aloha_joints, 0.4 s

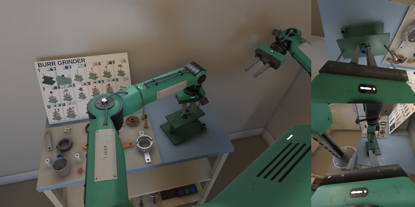R joints 92 47 -83 53 -31 107 -92, 665 -346 303, -31 82 -47, 93 36 1, 36. L joints 92 3 -92 70 91 -88 69, 643 -82 134, 1 0 -100, -5 100 0, 22. Torso joints 585. Base. Camera 26 197 841, 69 -15 -71, -18 -98 3
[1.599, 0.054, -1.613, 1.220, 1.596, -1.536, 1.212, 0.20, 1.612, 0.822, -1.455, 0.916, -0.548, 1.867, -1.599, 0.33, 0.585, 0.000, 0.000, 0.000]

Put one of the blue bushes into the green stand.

[1.598, 0.060, -1.613, 1.223, 1.595, -1.535, 1.210, 0.00, 1.612, 0.822, -1.455, 0.917, -0.548, 1.867, -1.599, 0.33, 0.585, 0.000, 0.000, 0.001]
